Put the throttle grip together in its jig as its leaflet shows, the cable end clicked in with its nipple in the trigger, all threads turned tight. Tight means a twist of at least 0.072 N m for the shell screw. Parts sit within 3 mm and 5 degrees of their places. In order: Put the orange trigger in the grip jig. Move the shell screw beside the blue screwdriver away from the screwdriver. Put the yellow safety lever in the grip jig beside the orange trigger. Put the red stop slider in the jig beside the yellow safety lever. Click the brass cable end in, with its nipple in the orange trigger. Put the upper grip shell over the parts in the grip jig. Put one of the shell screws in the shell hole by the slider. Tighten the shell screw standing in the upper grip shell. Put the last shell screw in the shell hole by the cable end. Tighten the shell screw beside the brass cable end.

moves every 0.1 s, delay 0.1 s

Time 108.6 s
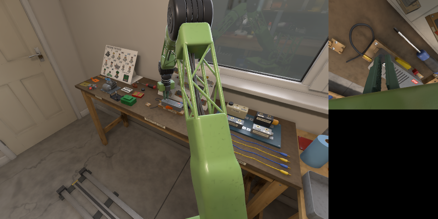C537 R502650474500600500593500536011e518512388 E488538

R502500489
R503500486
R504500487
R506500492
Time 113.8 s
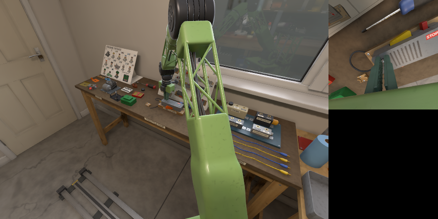C537 R503650472500600500559500419007e519511387 E488538

R500500500500535500500
R500500500500520500500
R500500501500507500500
hold
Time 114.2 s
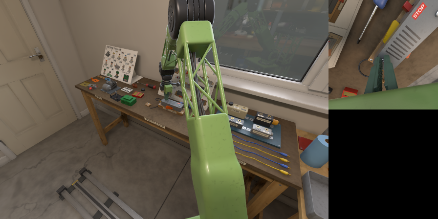C537 R503650472500600499529499404007e519511387 E488538

hold
R500500501500500500510
R500500501500500500509
hold
hold
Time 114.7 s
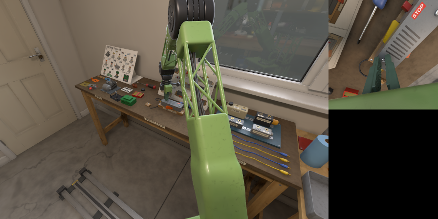C537 R503650472500600499529499404016e519511387 E488538

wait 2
R500496500
R499490499
R497479495
R495470492500500500524
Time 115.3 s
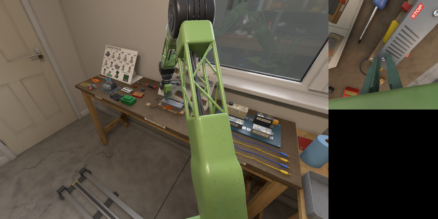C537 R503647472500600499529499404016e519508384 E488538

R492462487
R490461485
R492469487
R495480492500500500500
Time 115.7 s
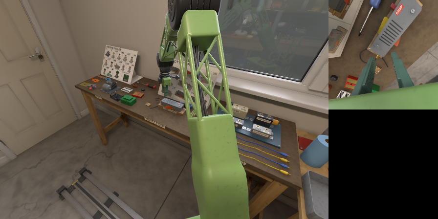C537 R499631467500600500529500404040e519500374 E488538

R497491496
hold
hold
hold
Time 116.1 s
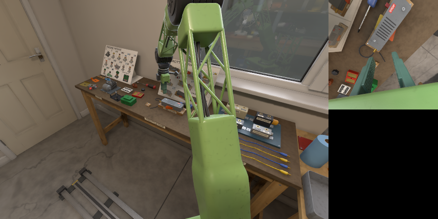C537 R498627465500600500529500404040e518498372 E488538

hold
hold
hold
hold
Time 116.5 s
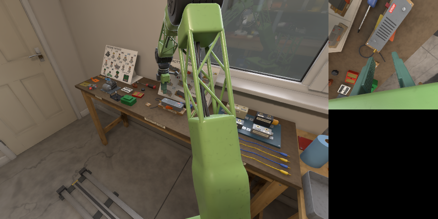C537 R498628465500600500529500404040e518498372 E488538

hold
hold
hold
hold
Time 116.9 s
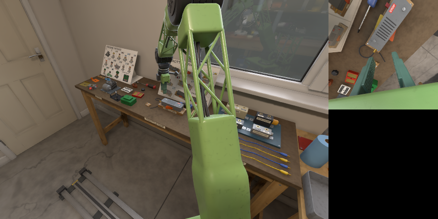C537 R498628465500600500529500404040e518498372 E488538

done
